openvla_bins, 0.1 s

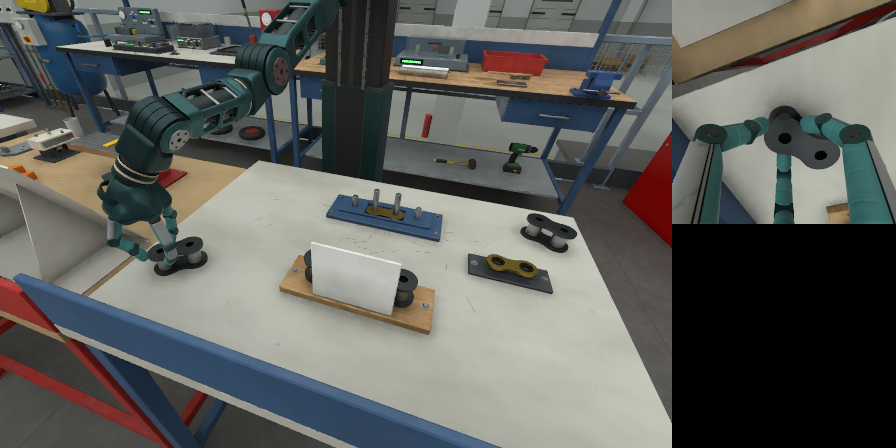R -333 50 576, -2 79 61, 92 -22 32, 41, tips 0 -27 151, 26 15 151, -26 15 152. Base. Camera 441, 2 -79 -61

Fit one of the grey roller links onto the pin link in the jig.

128 125 125 128 128 128 46 128 128 128 128 128 128 128 128 128 128 128 128
